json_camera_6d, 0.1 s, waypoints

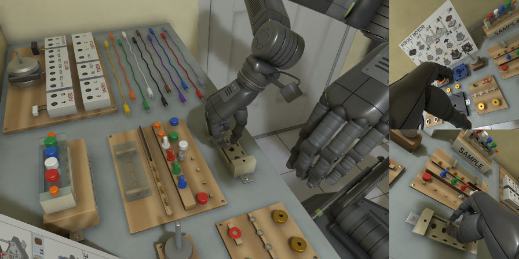R 70 23 668, 10 71 70, -97 24 -10, 1, tips 15 34 125, 16 57 126, 6 43 69, -10 41 61, -21 40 56. L 173 22 392, -2 74 67, 86 -33 39, 96, tips 15 12 123, 21 -106 124, 4 -106 125, -13 -107 122, -28 -104 102. Camera 517, 2 -74 -67
{"right": {"position": [0.070, 0.023, 0.668], "rotation": [0.235, 0.665, -0.709, -0.966, 0.238, -0.097], "gripper": 0.001, "thumb": [0.015, 0.034, 0.125], "index": [0.016, 0.057, 0.126], "middle": [0.006, 0.043, 0.069], "ring": [-0.010, 0.041, 0.061], "little": [-0.021, 0.040, 0.056]}, "left": {"position": [0.173, 0.022, 0.392], "rotation": [-0.510, -0.586, 0.630, 0.860, -0.333, 0.387], "gripper": 0.096, "thumb": [0.015, 0.012, 0.123], "index": [0.021, -0.106, 0.124], "middle": [0.004, -0.106, 0.125], "ring": [-0.013, -0.107, 0.122], "little": [-0.028, -0.104, 0.102]}}

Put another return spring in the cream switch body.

{"right": {"position": [0.080, 0.022, 0.676], "rotation": [0.327, 0.645, -0.691, -0.937, 0.314, -0.151], "gripper": 0.000, "thumb": [0.016, 0.039, 0.123], "index": [0.017, 0.052, 0.125], "middle": [0.006, 0.043, 0.068], "ring": [-0.010, 0.040, 0.062], "little": [-0.021, 0.040, 0.056]}, "left": {"position": [0.173, 0.022, 0.392], "rotation": [-0.509, -0.586, 0.630, 0.860, -0.331, 0.387], "gripper": 0.096, "thumb": [0.015, 0.012, 0.123], "index": [0.021, -0.106, 0.124], "middle": [0.004, -0.106, 0.125], "ring": [-0.013, -0.107, 0.122], "little": [-0.028, -0.104, 0.102]}}
